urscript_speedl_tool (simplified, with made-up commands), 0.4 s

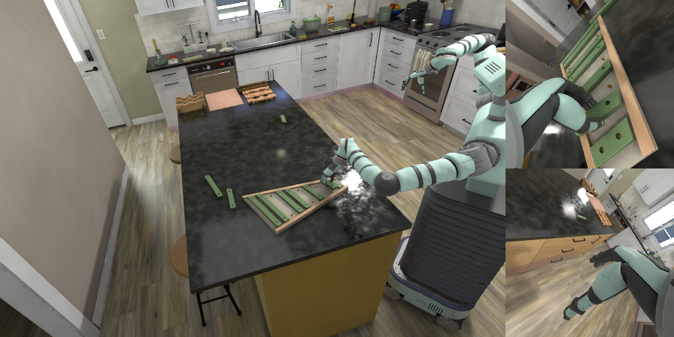R 724 634 1327, 0 100 0, -63 0 77, 81, tips 13 -10 103, 18 89 104, 3 90 105. L 261 930 1034, 0 100 1, 84 -1 55, 22, tips 13 -21 104, 18 -55 106, 3 -56 105. Base. Camera 976, -7 61 79, 99 12 0

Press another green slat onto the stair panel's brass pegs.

right: speedl(in_tool([0.000, 0.000, 0.000, 0.00, 0.00, 0.00]), a=5)
right: rq_move(0)
right: set_thumb([0.000, 0.000, 0.000])
right: set_index([0.000, 0.000, 0.000])
right: set_middle([0.000, 0.000, 0.000])
left: speedl(in_tool([0.000, -0.001, 0.003, 0.02, 0.00, -0.01]), a=5)
left: rq_move(234)
left: set_thumb([0.000, 0.000, 0.000])
left: set_index([0.000, 0.000, 0.000])
left: set_middle([0.000, 0.000, 0.000])
set_base([0.000, 0.000, 0.000])
